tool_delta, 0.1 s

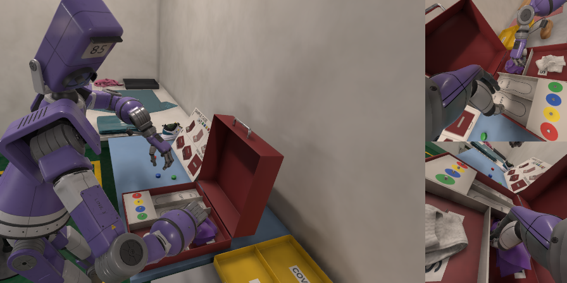R -21 784 779, 0 100 6, -7 -6 100, 0, tips 15 37 125, 23 47 124, 7 49 125, -10 40 64. L -166 612 977, 0 100 0, -96 0 29, 34, tips 15 -22 124, 24 -71 125, 7 -72 125, -10 -40 66. Base. Camera 806, 4 44 90, 99 -10 0

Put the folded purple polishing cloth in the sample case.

R500499498t503524490i497492496m499488494r500500497 L500500500500500500499t500500500i500500500m500500500r500500500 B500500500
